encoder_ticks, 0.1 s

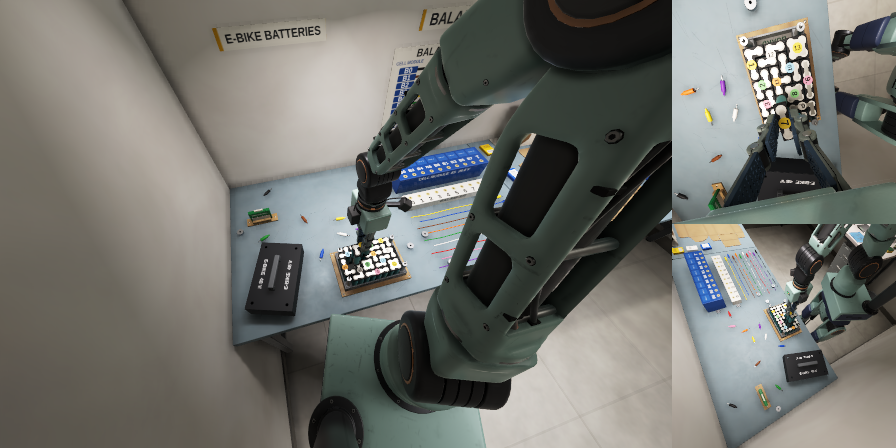R joints -1 13 18 139 -8 30 92, 322 97 177, -1 0 -100, -91 -41 1, 19. Torso joints 448. Base. Camera -9 142 752, 56 6 -83, 10 -99 0
2033,2196,2256,3625,1954,2387,3098,19,448,0,0,2048

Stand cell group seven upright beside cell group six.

2017,2218,2259,3624,1934,2369,3166,9,448,0,0,2048
